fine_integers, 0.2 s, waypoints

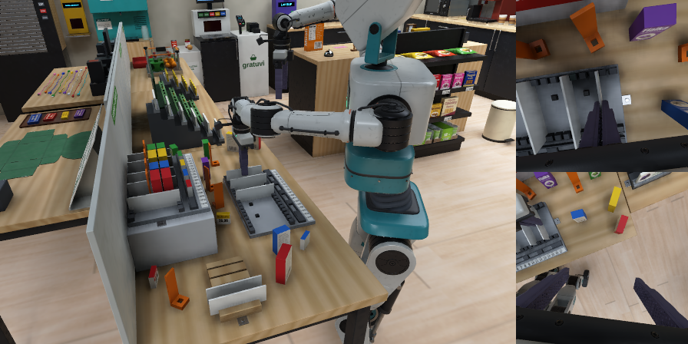R 400 -334 291, 0 0 -100, 0 -100 0, 128. L 499 -68 54, 0 0 -100, 50 -86 0, 3. Base. Camera 176 1070 706, 20 -85 -49, -98 -22 -3
39991,-33416,29087,-31410,-3,-5,12800,49925,-6817,5392,30332,8179,19,273,0,0,0

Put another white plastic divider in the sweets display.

39934,-33384,29188,-31412,-4,1,12800,49925,-6817,4992,30340,8170,65,0,-17,-3,1
